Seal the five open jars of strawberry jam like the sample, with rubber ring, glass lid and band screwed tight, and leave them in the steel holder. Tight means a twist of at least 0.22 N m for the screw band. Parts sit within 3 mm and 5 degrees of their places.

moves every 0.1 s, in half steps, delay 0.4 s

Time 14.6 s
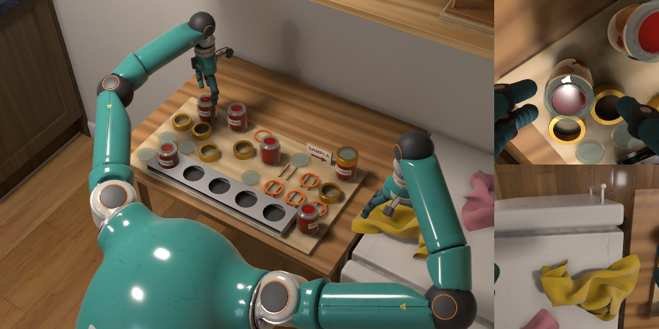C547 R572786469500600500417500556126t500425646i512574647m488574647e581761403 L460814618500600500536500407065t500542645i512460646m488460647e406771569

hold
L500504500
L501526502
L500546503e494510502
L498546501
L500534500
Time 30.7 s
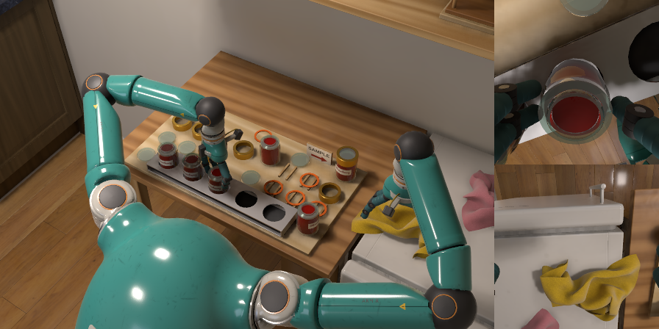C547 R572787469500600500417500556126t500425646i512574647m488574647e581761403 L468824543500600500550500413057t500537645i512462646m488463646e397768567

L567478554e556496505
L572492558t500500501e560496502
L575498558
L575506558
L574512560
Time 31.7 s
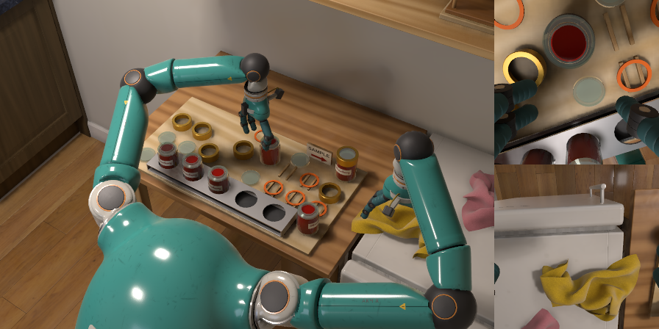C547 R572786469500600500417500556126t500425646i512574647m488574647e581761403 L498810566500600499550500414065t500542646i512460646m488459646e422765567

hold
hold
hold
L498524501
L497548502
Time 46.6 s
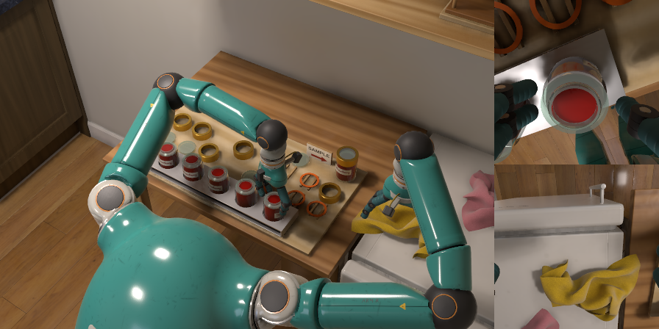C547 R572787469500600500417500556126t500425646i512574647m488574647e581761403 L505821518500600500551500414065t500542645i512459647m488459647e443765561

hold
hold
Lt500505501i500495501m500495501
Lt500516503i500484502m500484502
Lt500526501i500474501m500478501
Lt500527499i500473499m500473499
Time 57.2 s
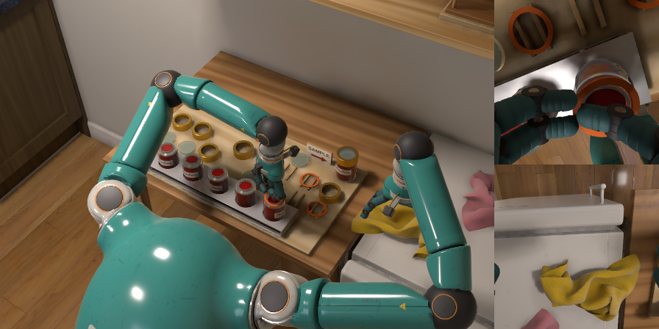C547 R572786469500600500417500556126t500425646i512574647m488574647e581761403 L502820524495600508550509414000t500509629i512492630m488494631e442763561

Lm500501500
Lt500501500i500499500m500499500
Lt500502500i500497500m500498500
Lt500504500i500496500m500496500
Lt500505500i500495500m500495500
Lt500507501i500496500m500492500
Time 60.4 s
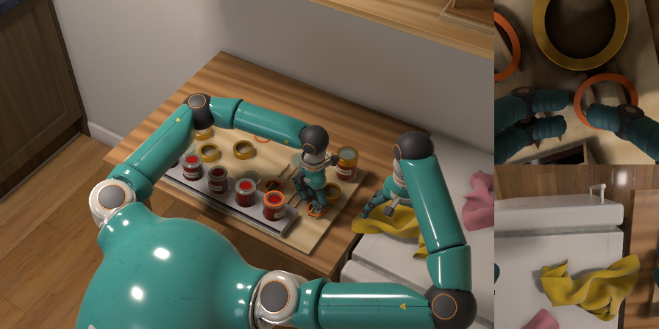C547 R572786469500600500417500556126t500425646i512574647m488574647e581761403 L530838529499600501551501414013t500516630i512486630m488485630e460777555

Lt500500501
hold
Lt500497501i500504500m500504500
Lt500496501i500505500m500505500
hold
Lt500497500i500505500m500505500
Lt500497500i500505500m500505500
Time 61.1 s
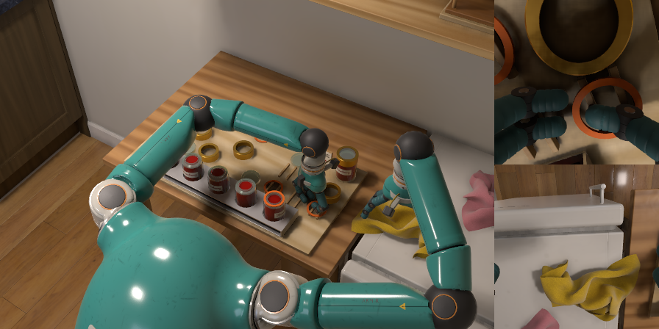C547 R572786469500600500417500556126t500425646i512574647m488574647e581761403 L530840529500600501551501414012t500515629i512486630m488485630e460779555

Li500505500m500505500
Lt500497501m500504500
Lt500501501i500500499m500500499
Lt500500499i500501499m500501499
hold
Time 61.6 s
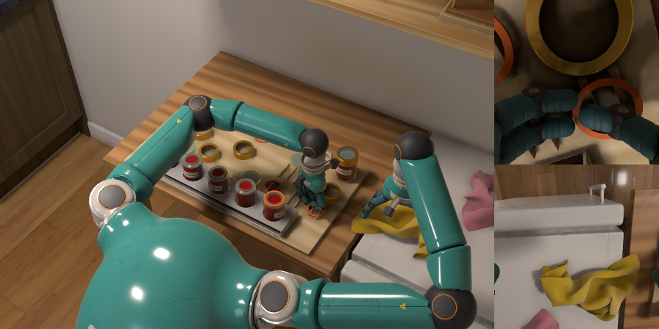C547 R572786469500600500417500556126t500425646i512574647m488574647e581761403 L530840529500600501551501414000t500510628i512493630m488493630e460779555

Lt500499500m500502500
Li500502500
hold
hold
hold
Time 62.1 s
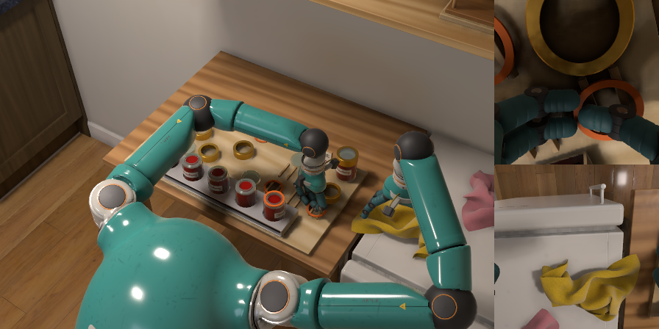C547 R572786469500600500417500556126t500425646i512574647m488574647e581761403 L530840529500600501551501414000t500510628i512494630m488494630e460779555

L500492500i500501499m500501499
L498476501501500502500
L493448500508500504500e503460490
L483426501513500507500e502442483
L465420504510500507500
L446426509
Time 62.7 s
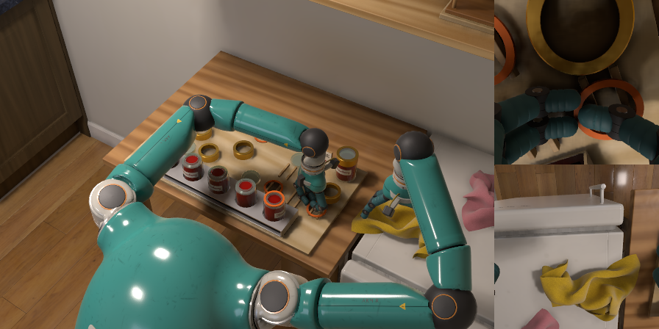C547 R572787469500600500417500556126t500425646i512574647m488574647e581761403 L530840529499600501551501414000t500510629i512495631m488494631e460778555

L427438513
L417450513
L411464513
L407474513
L405486515
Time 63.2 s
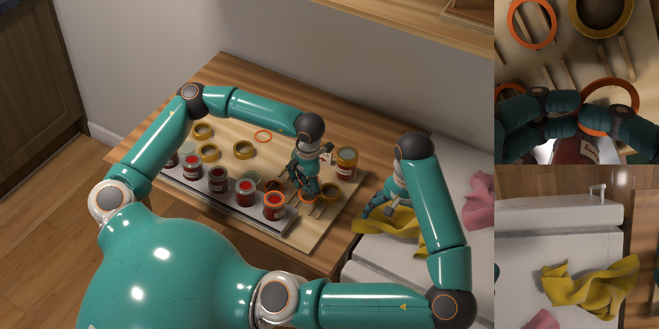C547 R572787469500600500417499556126t500425646i512574647m488574647e581761403 L522822530495600508551509414000t500510629i512495630m488494631e456766555

L407496516e411492523
L415508515
L430518511
L459528506
L487532503
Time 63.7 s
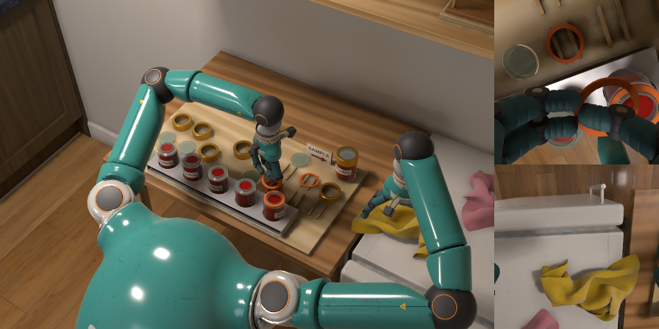C547 R572786469500600500417499556126t500425646i512574647m488574647e581761403 L498813534496600508551509414000t500510629i512495630m488494631e434761563

L500522500t500498499
hold
hold
hold
L502498499
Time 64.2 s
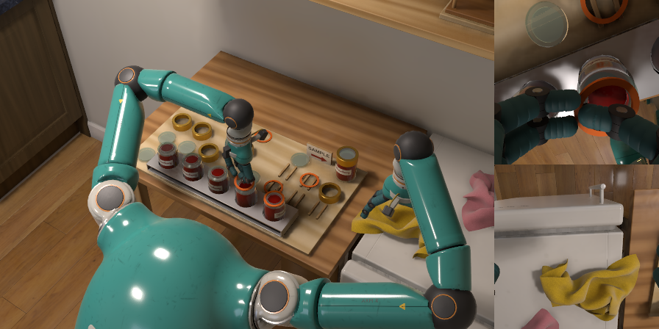C547 R571786469500600500417500556126t500425646i512574647m488574647e581761403 L483818536495600508551509414000t500510629i512495630m488494631e419763567

L505496496
L503500498
L502506499
L498510501
L498510504
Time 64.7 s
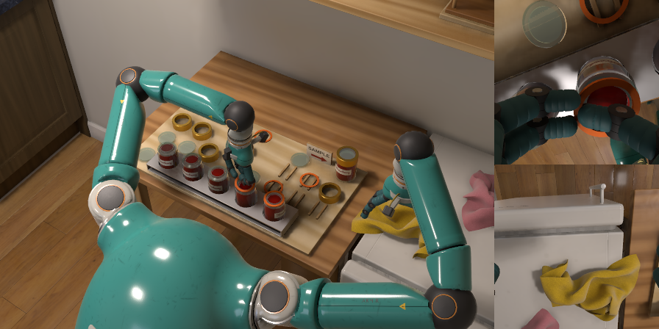C547 R572786469500600500417500556126t500425646i512574647m488574647e581761403 L483819536495600508551509414000t500510629i512495630m488494631e420764567

L498508504
L498506501
hold
hold
Li500501500m500501500
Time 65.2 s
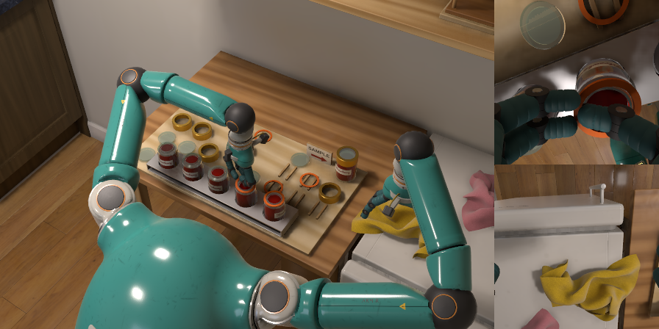C547 R572786469500600500417500556126t500425646i512574647m488574647e581761403 L484820536495600508551509414000t500510629i512494631m488494631e420764567

Lt500499500
Lt500501500i500499500m500499500
Lt500502500i500498500m500497500
Lt500504500i500496500m500496500
Lt500505500i500495500m500495500
Lt500507501i500493500m500494500
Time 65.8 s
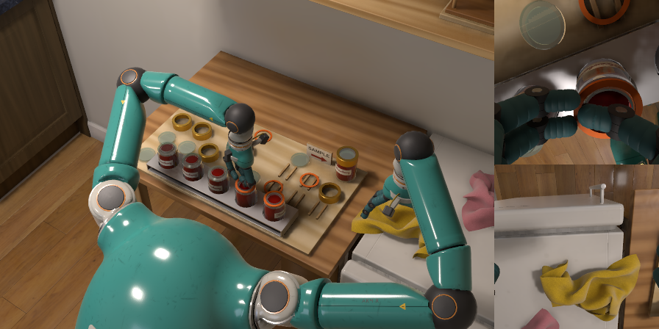C547 R572786469500600500417500556126t500425646i512574647m488574647e581761403 L483821536495600508551509414000t500510629i512494631m488494631e420765567

Lt500507501
Lt500506501
Lt500505502
L500500500
L500492500
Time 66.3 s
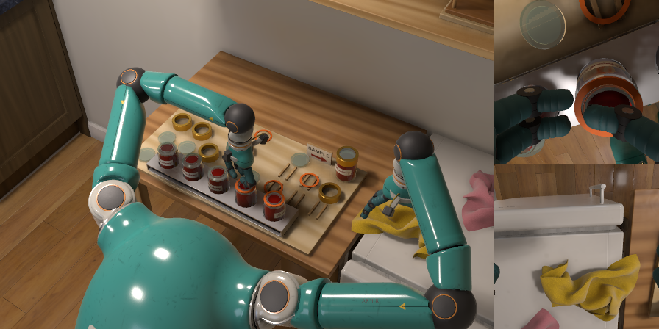C547 R572786469500600500417500556126t500425646i512574647m488574647e581761403 L483821536495600508551509414010t500515628i512488631m488487631e420765567

L505486504499500498500
L527488519494500495500t500498500
L552498538487500493500t500496500
L565526546491500495500t500496499e528522504
L565550546
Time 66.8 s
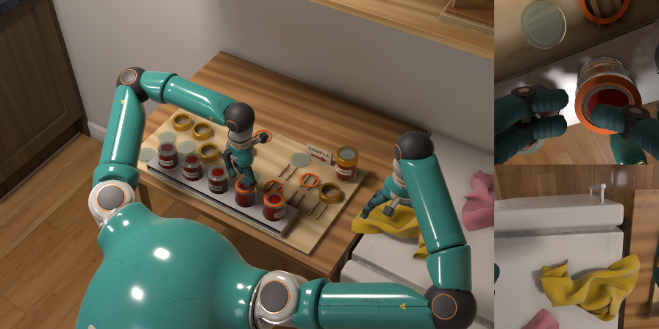C547 R572786469500600500417500556126t500425646i512574647m488574647e581761403 L483820536495600508551509414017t500520630i512486631m488486631e420764567

L552564535
L537568525t500499500
L521562514
L508546504
L503524500
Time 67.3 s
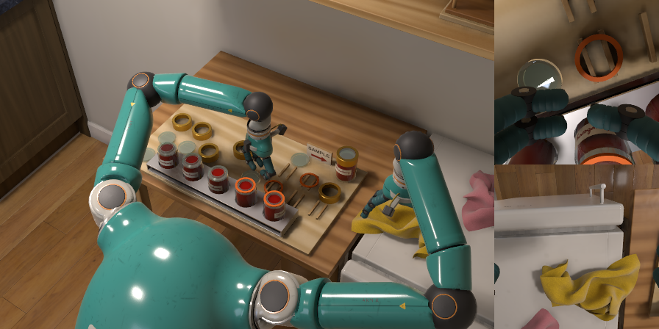C547 R572786469500600500417500556126t500425646i512574647m488574647e581761403 L498826546499600501551501414014t500516629i512486631m488486631e426769568

L500506500
hold
hold
L501508502
L501516502
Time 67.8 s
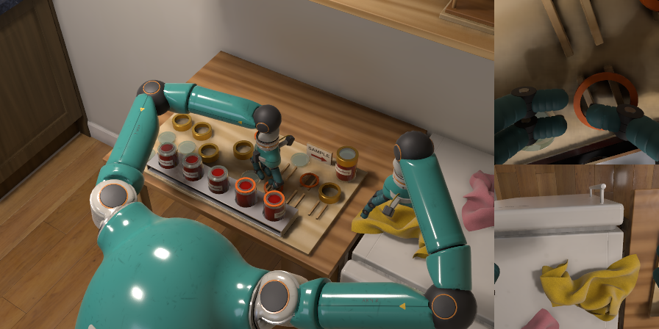C547 R572786469500600500417500556126t500425646i512574647m488574647e581761403 L502837549499600501551502414013t500516630i512486631m488486631e430777569

L500516500
L500512500
hold
hold
hold
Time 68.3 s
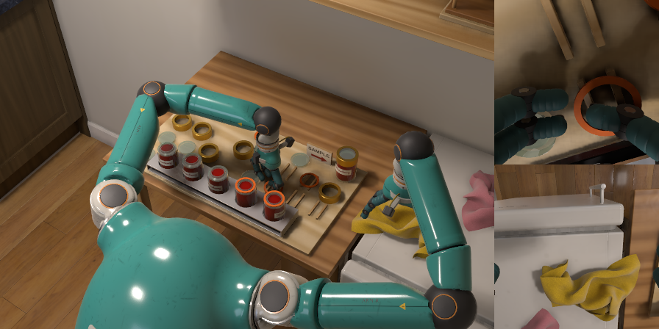C547 R572786469500600500417500556126t500425646i512574647m488574647e581761403 L502840549499600501551502414013t500516630i512486631m488486631e430777569

Lt500496501i500505500m500505500
hold
Li500505500m500505500
Lt500497501i500505500m500505500
Lt500497501i500505500m500505500
Lt500497501i500505500m500505500
Lt500497501
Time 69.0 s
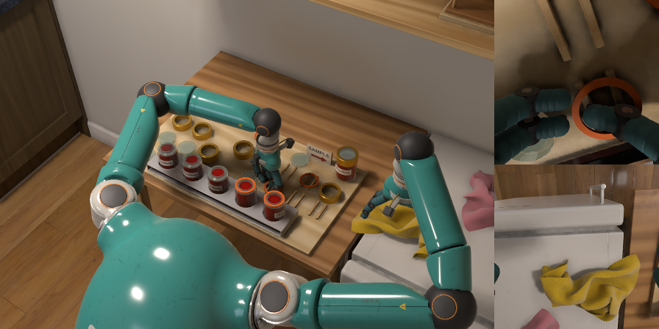C547 R572786469500600500417500556126t500425646i512574647m488574647e581761403 L502840549499600501551501414007t500513629i512489631m488488631e430778569

Lt500500499i500501499m500501499
Li500502498m500501498
hold
Li500501499
hold
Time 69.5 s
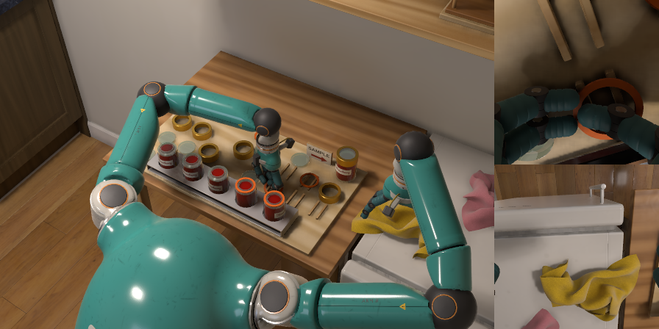C547 R572786469500600500417500556126t500425646i512574647m488574647e581761403 L502840549500600501551501414000t500509630i512494632m488494632e430778569

hold
L498492501
L498476501
L497444500508500504500t500499500m500501500
L489420499513500507500e509446485
L472410496510500507500m500501500e489444489
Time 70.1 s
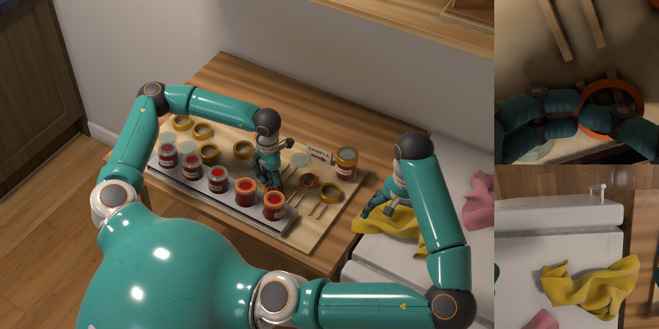C547 R572786469500600500417500556126t500425646i512574647m488574647e581761403 L502840549499600501551501414000t500510628i512494630m488494630e430778569

L453416498t500499500i500501500e461452495
L433430501
L416446499m500501500
L406470499
L402488500t500498499
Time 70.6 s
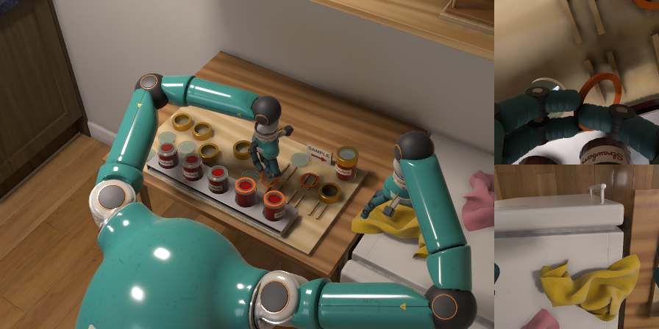C547 R572787469500600500417500556126t500425646i512574647m488574647e581761403 L499824549496600508551509414000t500510629i512495630m488495630e429769567

L408506498
L420520498i500501499
L453530498
L483534501m500502499e482508499
L498524501
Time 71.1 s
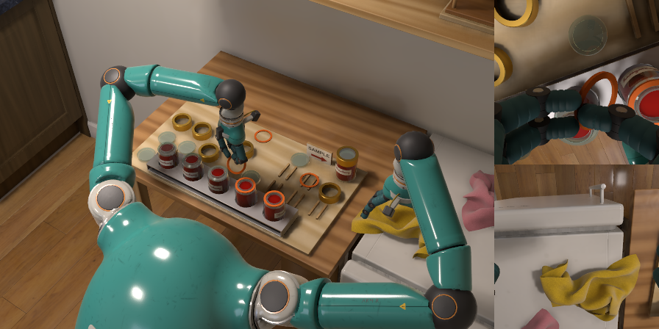C547 R572787469500600500417499556126t500425646i512574647m488574647e581761403 L476812549496600508551509414000t500510629i512495630m488495630e407763567

hold
L500500500
hold
hold
L502498499
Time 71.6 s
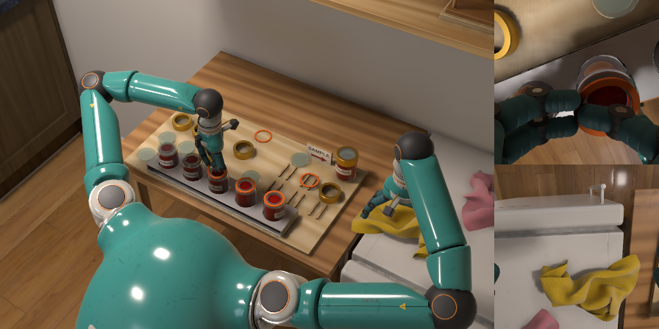C547 R572787469500600500417500556126t500425646i512574647m488574647e581761403 L465819548495600508551509414000t500510629i512495630m488494631e396765566

L503496498
L504500499
L503506500
L498510501
L497510502
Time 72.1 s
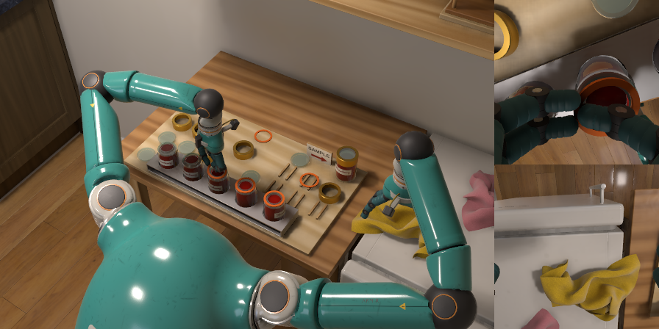C547 R572786469500600500417500556126t500425646i512574647m488574647e581761403 L465819548495600508551509414000t500510629i512495630m488494631e396765566

L498508504
L500506503
L500504500
hold
hold
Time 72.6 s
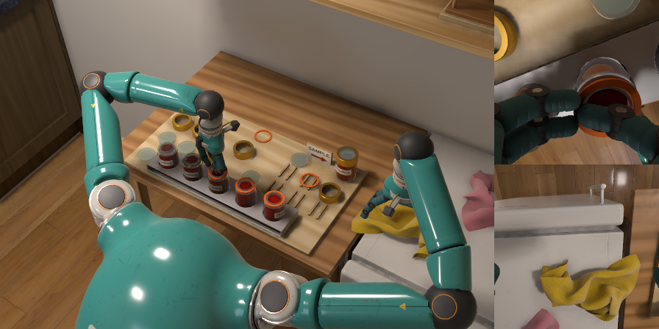C547 R572786469500600500417500556126t500425646i512574647m488574647e581761403 L465820549495600508551509414000t500510629i512495630m488494631e396766566

Lt500499500i500501500
Lm500501500
Lt500501500i500499500m500499500
Lt500502500i500498500m500498500
Lt500504500i500496500m500496500
Lt500505500i500495500m500495500
L500500500t500508501i500493500m500493500
Lt500508502
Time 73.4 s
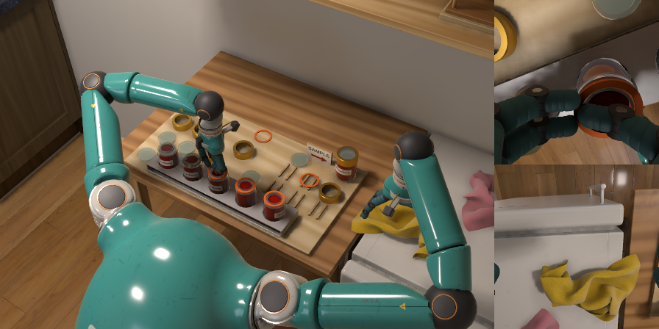C547 R572786469500600500417500556126t500425646i512574647m488574647e581761403 L465821549495600508551509414000t500510629i512494631m488494631e396766566

Lt500507502
hold
L500500500
L500494500t500503502
L506484501t500502502
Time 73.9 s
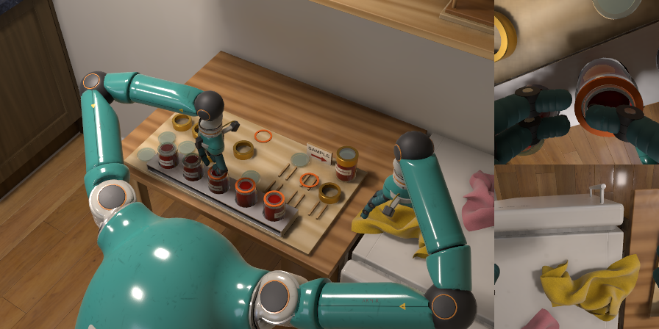C547 R572786469500600500417500556126t500425646i512574647m488574647e581761403 L465821549495600508551509414012t500516628i512487630m488487631e396766566

L535476503494500495500t500498501
L567474509487500493500t500495499
L590486512488500494500t500495499
L601502510e592500505
L607514508
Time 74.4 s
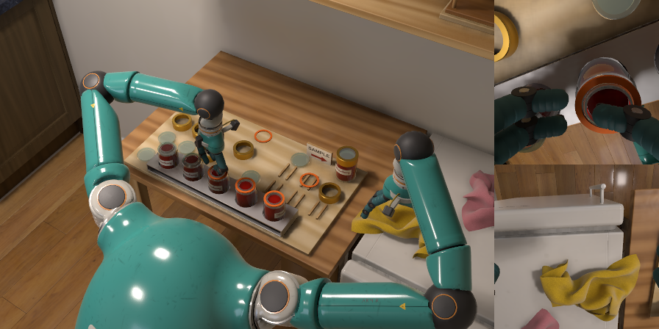C547 R572786469500600500417500556126t500425646i512574647m488574647e581761403 L465819549495600508551509414018t500521630i512486631m488486631e396766566

L605520508
L601528510
L601532510
L599538510
L596544510
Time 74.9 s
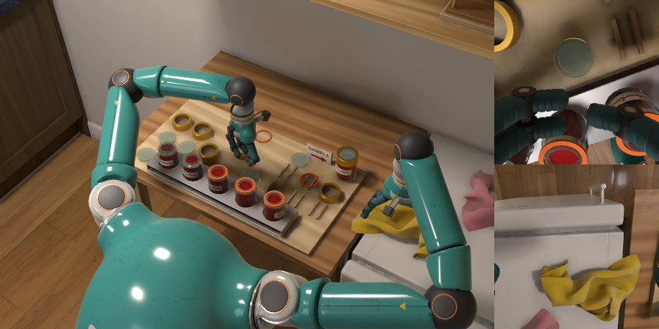C547 R572787469500600500417500556126t500425646i512574647m488574647e581761403 L489817551499600500551501414013t500516630i512486631m488486631e417766568

L585550508
L568554506
L539552505
L518542504
L507522502
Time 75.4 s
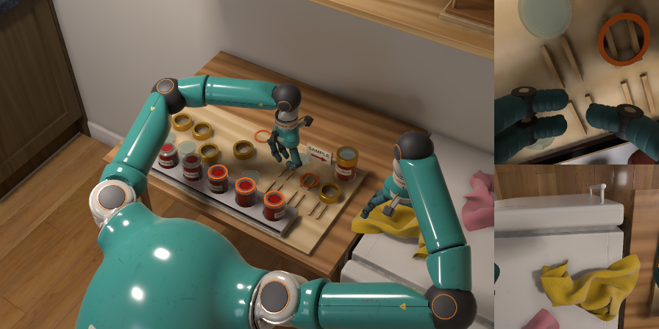C547 R572786469500600500417500556126t500425646i512574647m488574647e581761403 L517826554499600500551501414013t500516630i512486631m488486631e443773564

hold
L500500500
hold
L500502500
L500508500
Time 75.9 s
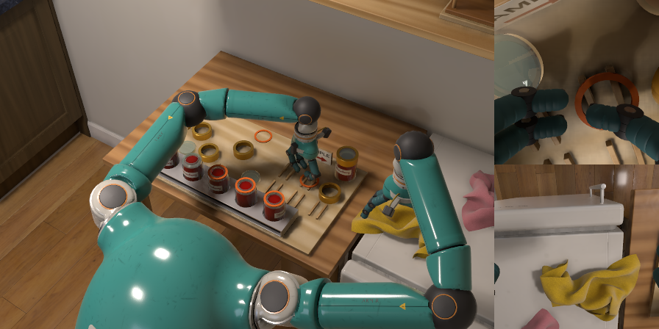C547 R572786469500600500417500556126t500425646i512574647m488574647e581761403 L527837555499600501551501414013t500516630i512486631m488486631e453779560

L499514498
L499514498
L498512501
hold
hold
hold
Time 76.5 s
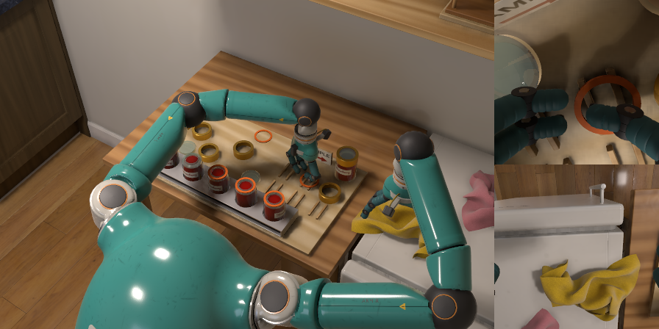C547 R572786469500600500417500556126t500425646i512574647m488574647e581761403 L527839555499600501551501414013t500516630i512486631m488486631e452780560

Lt500496501i500505500m500506500
hold
Li500505500
Lt500497500i500505500m500506499
Lt500497500i500505500m500505499
Lt500497501i500505500
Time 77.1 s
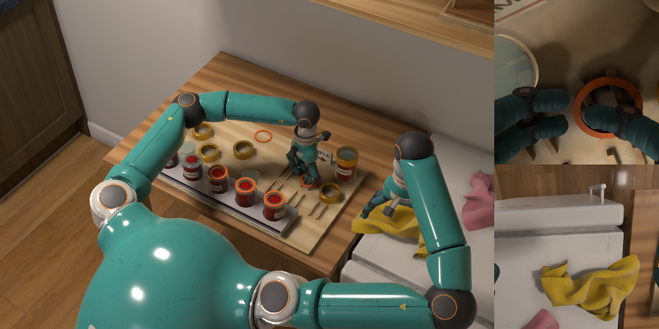C547 R572786469500600500417500556126t500425646i512574647m488574647e581761403 L527840554500600501551501414009t500514629i512488631m488488631e452781561

Lt500499501i500503500
Lt500500499i500501499
hold
Lt500498499i500502499m500503499
Lt500498500i500501499
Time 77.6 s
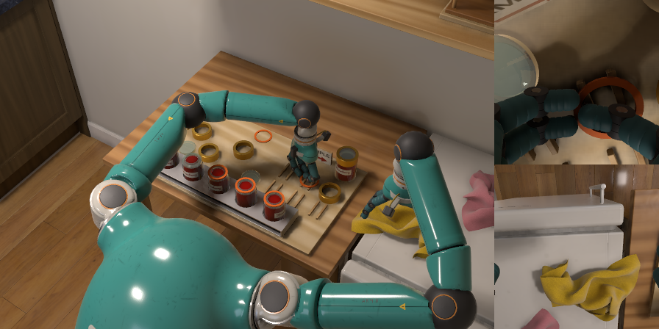C547 R572786469500600500417500556126t500425646i512574647m488574647e581761403 L527840555500600501551501414000t500510629i512494631m488494631e452781561

L500498500m500502499
L500486500
L487466503505500504500
L464444502513500507500e481452502
L441436502513500507500
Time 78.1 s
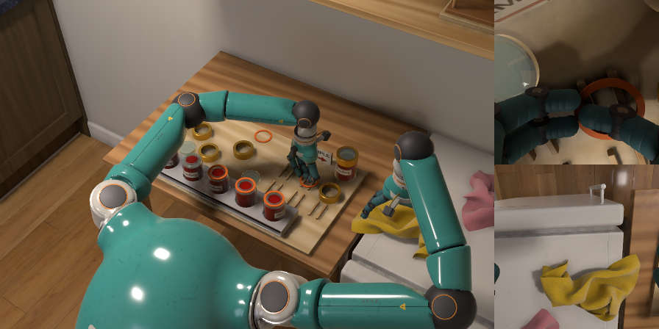C547 R572786469500600500417500556126t500425646i512574647m488574647e581761403 L527840555500600501551501414000t500510629i512494631m488494631e452781561

L421442505t500498499i500501500
L408452508
L403458509
L403462509
L400464508
